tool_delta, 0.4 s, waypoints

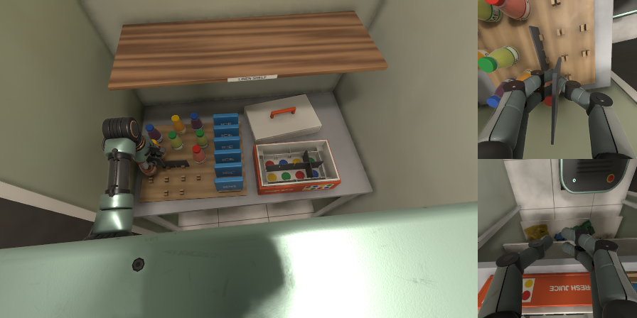R 224 832 92, -2 99 15, -99 0 -10, 12, tips 0 -15 146, 12 14 147, -12 14 147. L -321 703 340, 1 100 8, -18 8 -98, 0, tips 0 7 144, 12 -7 146, -12 -7 146. Base. Camera 1686, 0 90 44, 100 0 0

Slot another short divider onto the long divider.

R500500500500500500501t500500500i500500500m500500500 L500500500t500470479i500524487m500523487 B496499455
